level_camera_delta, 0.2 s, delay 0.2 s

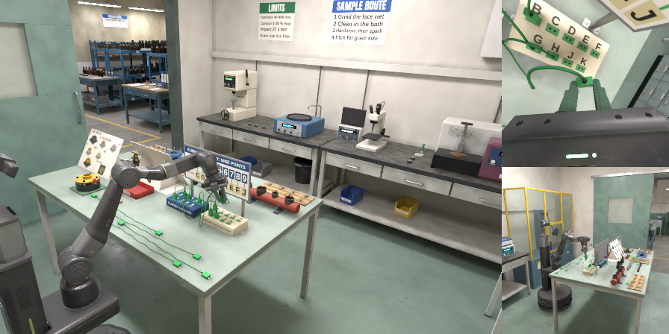R -116 757 1482, 33 94 6, 94 -33 -9, 24. Base. Camera 948, 1 36 93, 100 -4 0

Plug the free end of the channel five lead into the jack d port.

R509488557539530508476
